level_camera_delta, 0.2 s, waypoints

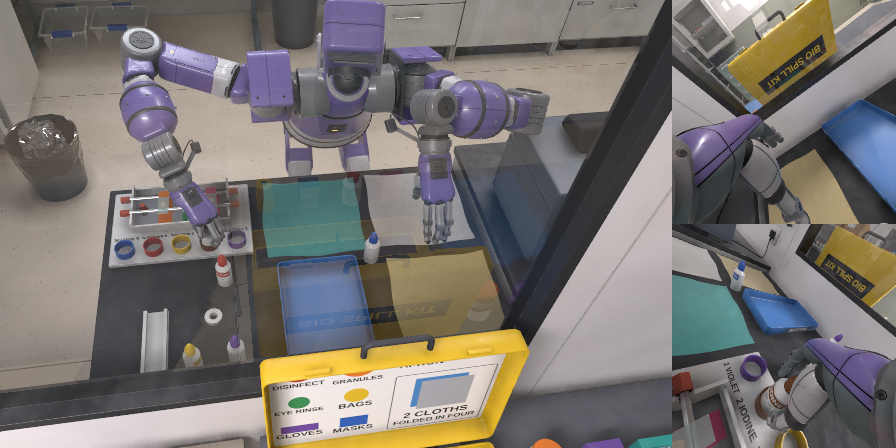R -252 1102 893, 1 100 0, 69 -1 -72, 52, tips 15 13 124, 24 80 125, 6 81 126, -10 40 65. L 222 907 794, 0 100 0, -16 0 99, 96, tips 15 12 123, 21 -106 124, 4 -106 125, -13 -107 122. Base. Camera 1169, 4 76 64, 100 -5 0

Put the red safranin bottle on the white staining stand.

R500493500500500500504t500498500i499503500m500502500r500500501 B499500500
